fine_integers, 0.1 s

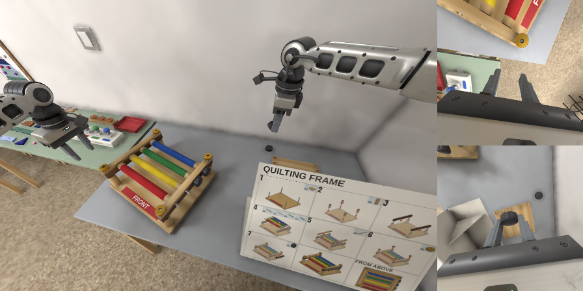R 529 -189 251, 0 0 -100, 95 -32 0, 33. L 477 463 175, 0 0 -100, -95 31 0, 40. Base. Head 0 45. Camera 122 0 562, 71 0 -71, 0 -100 0
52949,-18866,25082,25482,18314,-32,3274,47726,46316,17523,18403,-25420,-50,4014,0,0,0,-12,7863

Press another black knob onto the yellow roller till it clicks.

52910,-18983,25154,25483,18316,1,2284,47761,46195,17540,18410,-25438,-57,4014,-1923,60,-950,-11,7859
